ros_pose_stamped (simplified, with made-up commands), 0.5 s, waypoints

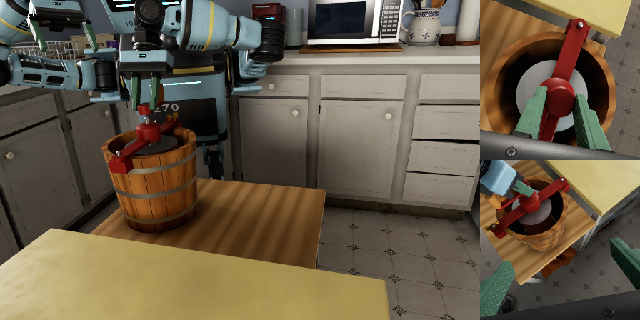R 439 -220 414, 55 33 -77, 63 -77 11, 110. L 571 -38 286, 42 -12 -90, -25 -97 2, 31. Base. Camera 1367 116 477, -91 7 -40, 10 99 -5
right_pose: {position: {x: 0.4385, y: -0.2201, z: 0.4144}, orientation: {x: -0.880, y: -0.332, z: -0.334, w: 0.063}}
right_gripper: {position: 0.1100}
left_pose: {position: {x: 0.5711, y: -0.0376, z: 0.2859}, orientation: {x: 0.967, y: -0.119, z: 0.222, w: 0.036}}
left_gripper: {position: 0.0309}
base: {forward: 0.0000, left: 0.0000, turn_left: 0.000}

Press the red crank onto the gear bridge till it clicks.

right_pose: {position: {x: 0.4386, y: -0.2200, z: 0.4142}, orientation: {x: -0.880, y: -0.332, z: -0.334, w: 0.063}}
left_pose: {position: {x: 0.5725, y: -0.0369, z: 0.2554}, orientation: {x: 0.967, y: -0.119, z: 0.221, w: 0.036}}
left_gripper: {position: 0.0000}
base: {forward: 0.0000, left: 0.0001, turn_left: 0.000}
